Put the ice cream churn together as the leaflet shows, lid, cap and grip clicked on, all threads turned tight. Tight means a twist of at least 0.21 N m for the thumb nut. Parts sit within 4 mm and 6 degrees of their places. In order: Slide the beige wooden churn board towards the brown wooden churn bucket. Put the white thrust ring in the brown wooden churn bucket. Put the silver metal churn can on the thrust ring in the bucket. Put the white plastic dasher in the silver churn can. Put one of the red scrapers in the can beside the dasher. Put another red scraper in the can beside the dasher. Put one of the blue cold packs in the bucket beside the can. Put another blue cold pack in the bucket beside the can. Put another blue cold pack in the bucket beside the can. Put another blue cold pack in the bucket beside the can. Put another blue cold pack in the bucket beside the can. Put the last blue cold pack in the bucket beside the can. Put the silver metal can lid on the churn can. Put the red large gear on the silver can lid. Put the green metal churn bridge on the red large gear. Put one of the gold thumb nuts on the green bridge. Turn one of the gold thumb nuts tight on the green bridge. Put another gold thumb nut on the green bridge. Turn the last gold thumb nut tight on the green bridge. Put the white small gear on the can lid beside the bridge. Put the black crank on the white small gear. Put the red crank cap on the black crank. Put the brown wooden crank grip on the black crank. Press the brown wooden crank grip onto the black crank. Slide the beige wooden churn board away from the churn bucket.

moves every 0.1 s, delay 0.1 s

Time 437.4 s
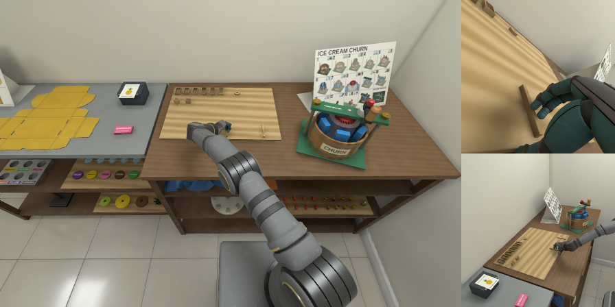C552 R493669411520595524561469573043t508509604i520566605m505563604e507602317 E500552

hold
hold
R502500501
R502494499
R502485499t505513499i499494499
R502476500t504511499
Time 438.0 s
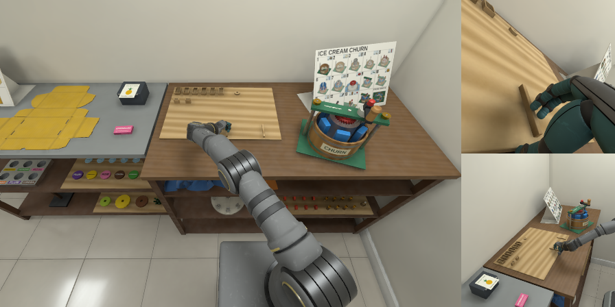C552 R493668411520595524561469573041t509510604i520564605m506563605e507601317 E500552

R502472501t503499500i501505500m500505501
R501473500t501494501
R501481500
hold
hold
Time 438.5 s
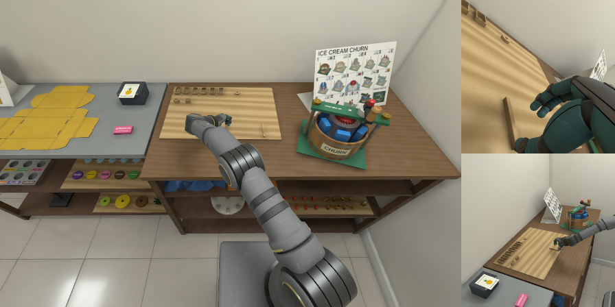C552 R494658411520595523561469573039t513514604i520565605m506565605e508594315 E500552

R501499500
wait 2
R502493498t500497500i500503500m500503500
R505486494
R512478482
R520475468
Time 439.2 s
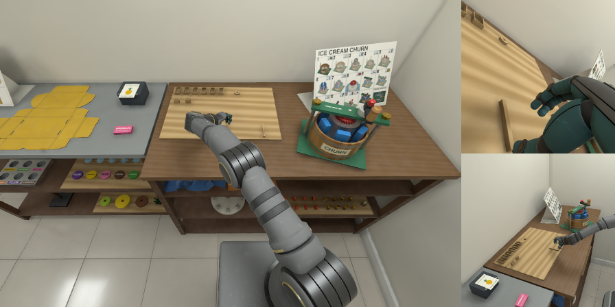C552 R494656410520595523561469573044t513511605i520568605m506568605e508591315 E500552

R525473458
R528472455
R528472455
R527473457
R523477463
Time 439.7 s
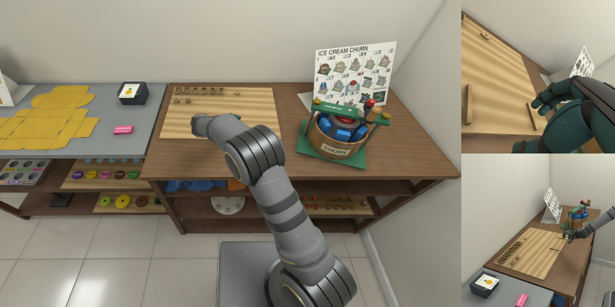C552 R504645394520595524561469573046t513510605i520568605m506569605e513567303 E500552

R518482472
R512490484
R506495493
R502499498
hold
